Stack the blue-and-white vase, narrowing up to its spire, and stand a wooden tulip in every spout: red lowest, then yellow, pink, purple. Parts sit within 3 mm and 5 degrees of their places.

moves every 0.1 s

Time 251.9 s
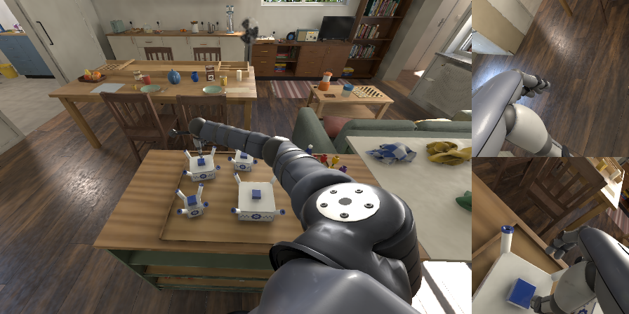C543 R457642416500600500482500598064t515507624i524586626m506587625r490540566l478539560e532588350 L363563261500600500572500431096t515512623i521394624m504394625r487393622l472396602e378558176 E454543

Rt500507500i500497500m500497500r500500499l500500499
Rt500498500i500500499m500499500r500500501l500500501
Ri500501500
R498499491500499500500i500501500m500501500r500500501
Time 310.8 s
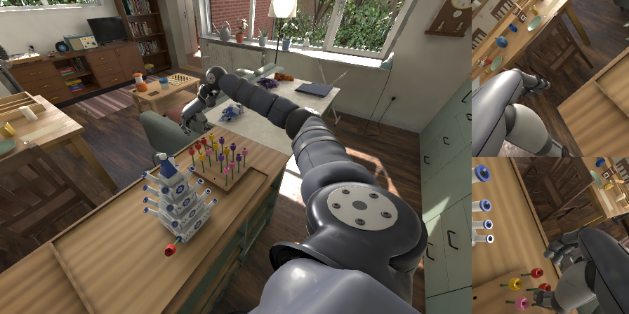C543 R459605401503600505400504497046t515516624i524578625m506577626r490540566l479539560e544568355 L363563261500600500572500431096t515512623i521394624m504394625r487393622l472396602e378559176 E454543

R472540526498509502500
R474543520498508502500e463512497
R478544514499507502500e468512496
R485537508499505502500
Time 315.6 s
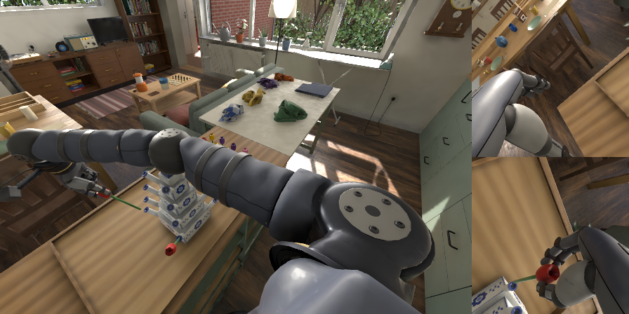C543 R397616334557582510419553527020t515528624i524563625m506562626r490542556l478541551e469562321 L363563261500600500572500431096t515512623i521394624m504394625r487393622l472396602e378559176 E454543

hold
R501500501
hold
R502503500501499498500
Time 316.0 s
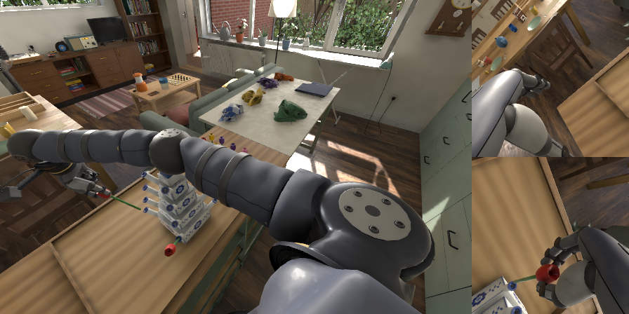C543 R397617334556582510419552527020t515528624i524563625m506562626r490542556l478541551e469562321 L363563261500600500572500431096t515512623i521394624m504394625r487393622l472396602e378559176 E454543

R504506501502499496500
R506509501
R508511502501500499500
R510514503
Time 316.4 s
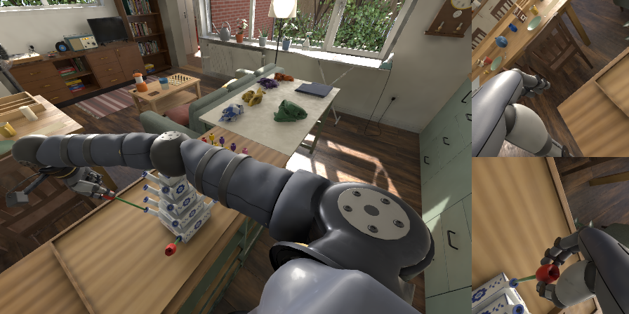C543 R399620335559580512421555528020t515528624i524563625m506562626r490542556l478541551e469564321 L363563261500600500572500431096t515512623i521394624m504394625r487393622l472396602e378559176 E454543

R512516502
R511514501
R508511501
R504506500
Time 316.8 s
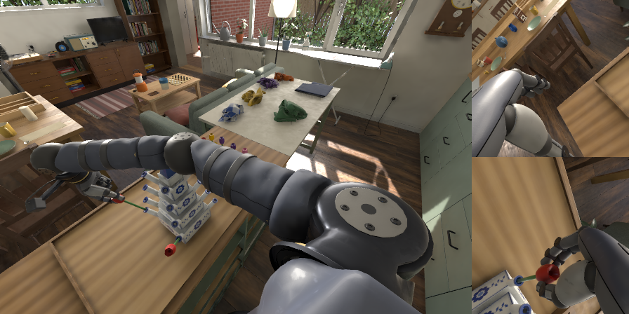C543 R403626335559580512421555528020t515528624i524563625m506562626r490542556l478541551e473568326 L363563261500600500572500431096t515512623i521394624m504394625r487393622l472396602e378559176 E454543

hold
R500500500
hold
Rt501515496i499493498m500490495
R500499500t500506498i499497499m500496498
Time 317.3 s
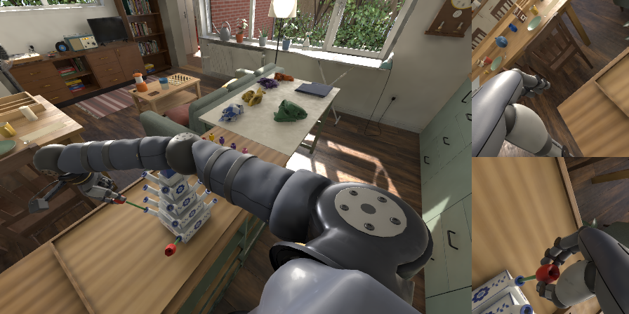C543 R404627335559580512421555528020t515528624i524562625m506562626r490542556l478541551e474568326 L363563261500600500572500431096t515512623i521394624m504394625r487393622l472396602e378559176 E454543

Rt500499500i500501500m500501500
Rt500498500i500502500m500502500
R500499500t500498500i500503500m500503500
Rt500497500i500504500m500504500
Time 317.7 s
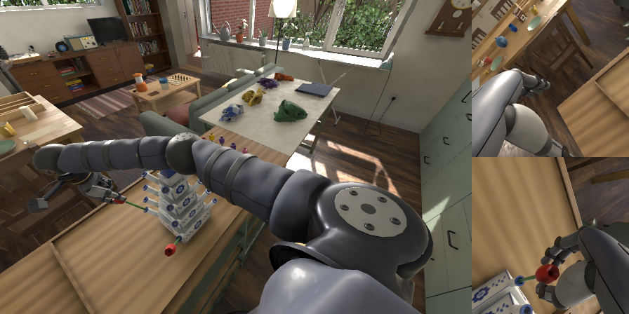C543 R404627335559580512421555528024t515525625i524565625m506564626r490542556l478541551e474568326 L363563261500600500572500431096t515512623i521394624m504394625r487393622l472396602e378559176 E454543

Rt500491500i500510500m500512500r500500503l500499502
Ri500511500m500513500r500499504l500498505
R496494499r500497504
R491486499r500499505
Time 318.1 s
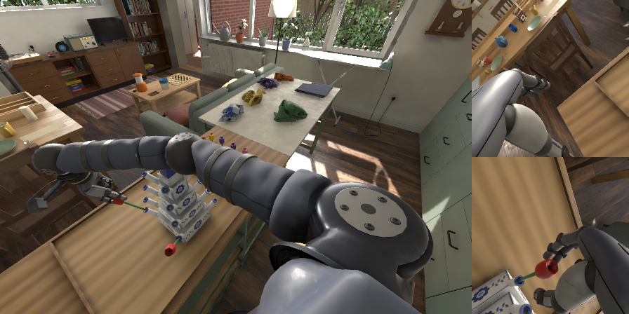C543 R403626335559580512421555528044t515517625i524576625m506577626r490541560l478539555e473567325 L363563261500600500572500431096t515512623i521394624m504394625r487393622l472396602e378559176 E454543

R491482502m500501500l501500502
R495482507500501501500r500500504
R503480519500503503500r500500502l501500502
R512479532501505505500r500500502l500500502e517489523
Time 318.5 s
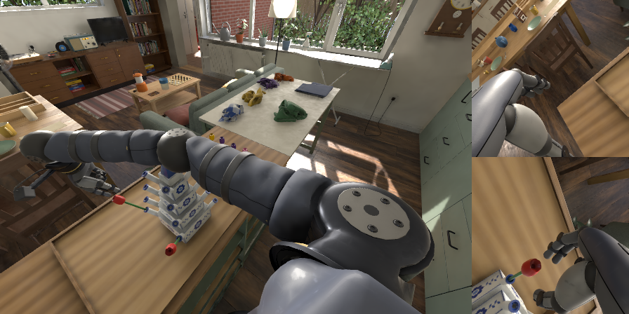C543 R401618339558581511420553529047t515516625i524577625m506578626r490540564l479539557e472563325 L363563261500600500572500431096t515512623i521394624m504394625r487393622l472396602e378559176 E454543

R519481542501507507500r500500502e525490531
R523485545501507508500e531493533
R526490546501508508500e535496532
R527493546501508508500e536501528
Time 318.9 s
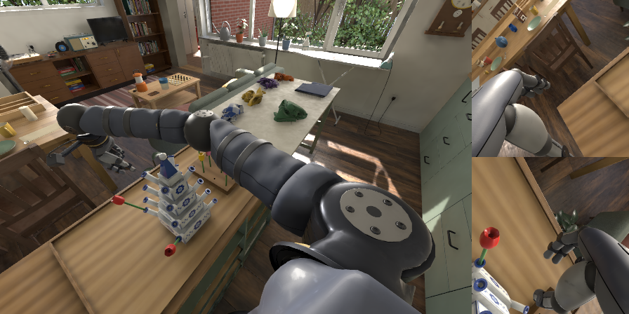C543 R409611357550586507419544539047t515516625i524577625m506578626r490540566l478539559e485560338 L363563261500600500572500431096t515512623i521394624m504394625r487393622l472396602e378558176 E454543

R527497546501509509500e537504525
R529501545501509509500e538503523
R530505544501510509500
R530505544501510510500
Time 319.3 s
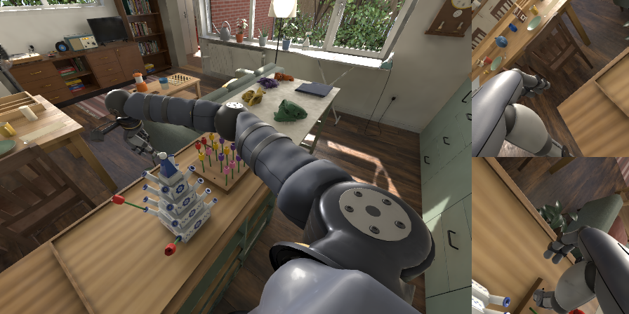C543 R420611374540592503419534549047t515516625i524577625m506578626r490540566l478539559e501561349 L363563261500600500572500431096t515512623i521394624m504394625r487393622l472396602e378558176 E454543

R530508544502510511500
R531510543502510510500
R531513541501510510500
R531514541501510511500
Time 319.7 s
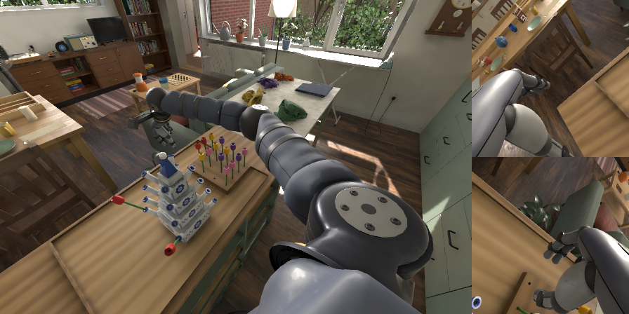C543 R433615395524597499424519563047t515516625i524577625m506578626r490540566l478539559e516566354 L363563261500600500572500431096t515512623i521394624m504394625r487393622l472396602e378558176 E454543

R531516540502511511500e531508505
R531518539502511510500
R531520537502509509500
R529521535502508509500
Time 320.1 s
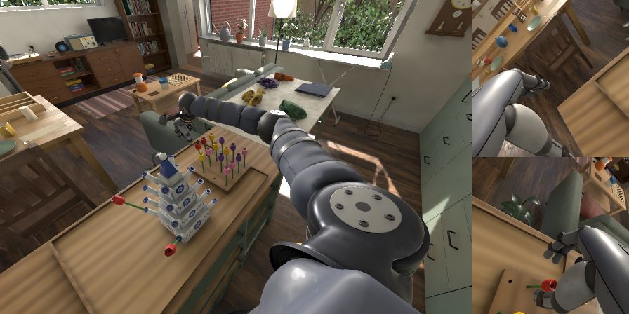C543 R444622410510599499432508573047t515516625i524577625m506578626r490540566l478539559e528570355 L363563261500600500572500431096t515512623i521394624m504394625r487393622l472396602e378559176 E454543

R523519528501507507500
R516515519501505505500
R509509510
hold
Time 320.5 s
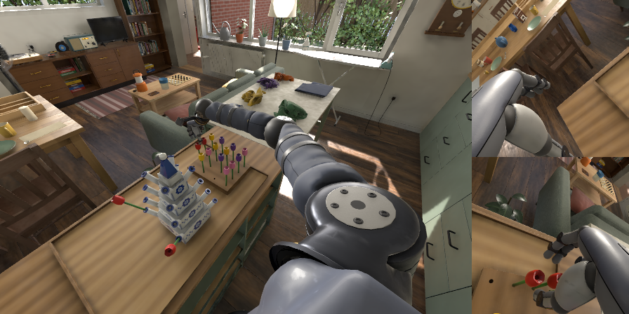C543 R453630421501600500438501579047t515516625i524577625m506578626r490540566l478539559e532574354 L363563261500600500572500431096t515512623i521394624m504394625r487393622l472396602e378559176 E454543

hold
hold
hold
hold
